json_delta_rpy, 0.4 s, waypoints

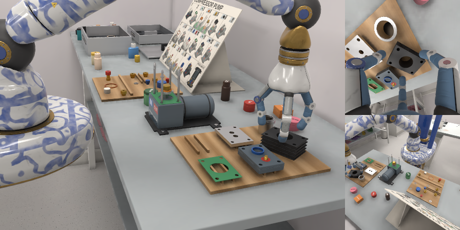R 630 -195 63, 0 0 -100, 49 -87 0, 82, tips 0 -49 147, 43 25 146, -43 25 146. Base. Camera 167 -825 406, 28 87 -40, 96 -29 3

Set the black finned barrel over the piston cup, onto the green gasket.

{"arm": {"position": {"x": 0.3, "y": 0.6, "z": -27.4}, "rotation": {"roll": 0.0, "pitch": -0.1, "yaw": 0.0}, "thumb": {"thumb_x": 0.0, "thumb_y": -0.2, "thumb_z": -0.7}, "index": {"index_x": 0.1, "index_y": 0.1, "index_z": -0.1}, "middle": {"middle_x": 0.0, "middle_y": 0.1, "middle_z": -0.1}}, "base": {"forward": -0.1, "left": -0.1, "turn_left": 0.0}}
